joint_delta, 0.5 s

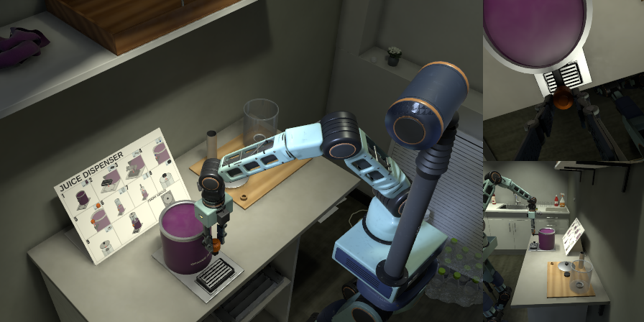R joints -71 35 -27 94 18 56 39, 355 409 998, 0 -1 -100, -1 -100 1, 33. Torso joints 395. Base. Camera -401 1052 2245, 52 -52 -68, -69 -72 2

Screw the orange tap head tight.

R426531388496580518921495 B500500500
